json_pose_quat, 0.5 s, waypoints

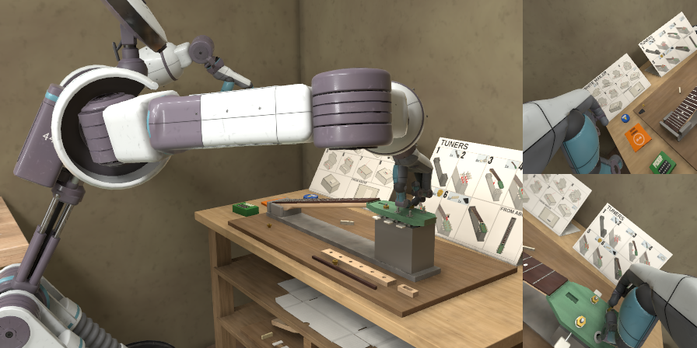R 765 -200 169, -1 -2 -100, 95 30 -2, 4, tips 24 41 133, 26 76 136, 9 54 86. L 561 518 351, 1 0 -100, -100 0 -1, 42, tips 22 -16 147, 21 -101 148, 9 -55 93. Base. Camera -19 -1274 566, 33 92 -23, 94 -35 -4
{"right": {"position": [0.765, -0.200, 0.169], "rotation": [0.001, 0.591, 0.807, -0.013], "gripper": 0.004, "thumb": [0.024, 0.041, 0.133], "index": [0.026, 0.076, 0.136], "middle": [0.009, 0.054, 0.086]}, "left": {"position": [0.561, 0.518, 0.351], "rotation": [0.001, -0.708, 0.707, -0.003], "gripper": 0.042, "thumb": [0.022, -0.016, 0.147], "index": [0.021, -0.101, 0.148], "middle": [0.009, -0.055, 0.093]}, "base": [0.000, 0.000, 0.000]}

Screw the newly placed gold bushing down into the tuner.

{"right": {"position": [0.768, -0.199, 0.169], "rotation": [-0.002, 0.305, 0.952, -0.003], "gripper": 0.000, "thumb": [0.024, 0.044, 0.133], "index": [0.027, 0.072, 0.135], "middle": [0.009, 0.055, 0.093]}, "left": {"position": [0.562, 0.517, 0.352], "gripper": 0.041, "thumb": [0.021, -0.017, 0.146], "middle": [0.009, -0.055, 0.092]}, "base": [0.000, 0.001, 0.000]}
